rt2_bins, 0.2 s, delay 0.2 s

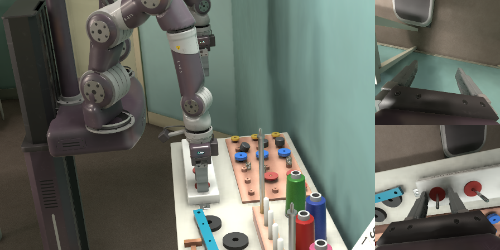R 284 -303 24, -1 0 -100, 2 100 0, 49. L 357 314 121, 0 0 -100, 0 100 0, 94. Base. Camera 198 -1622 776, 4 91 -41, 99 -8 -7

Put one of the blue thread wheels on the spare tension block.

0 137 139 156 128 128 128 122 128 128 128 128 128 128 0 128 128 128
